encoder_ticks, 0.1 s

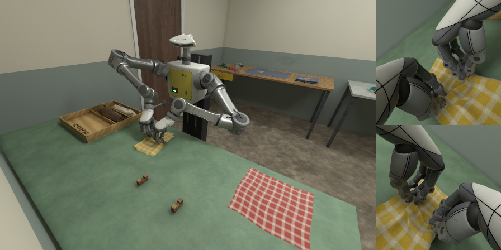R joints 106 28 -99 100 -117 51 -87, 554 117 852, -2 11 -99, 94 34 1, 0, tips 19 52 130, 26 60 136, 7 60 135, -12 55 131. L joints 36 60 -38 136 48 -76 53, 554 199 852, -4 -10 -99, -94 34 0, 0, tips 19 -51 131, 26 -63 136, 6 -61 135, -11 -56 131. Torso joints 604. Base. Camera 1122 794 1410, -71 -50 -50, -59 80 3
3254,2368,923,3188,711,2630,1055,0,19,52,130,26,60,136,7,60,135,-12,55,131,2457,2733,1611,3591,2596,1178,2653,0,19,-51,131,26,-63,136,6,-61,135,-11,-56,131,604,0,0,2048

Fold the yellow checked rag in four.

3265,2375,928,3187,729,2631,1042,0,20,71,121,22,43,128,6,51,131,-12,55,131,2471,2738,1619,3596,2614,1168,2657,0,21,-71,121,22,-45,128,6,-53,131,-11,-56,131,604,0,0,2048
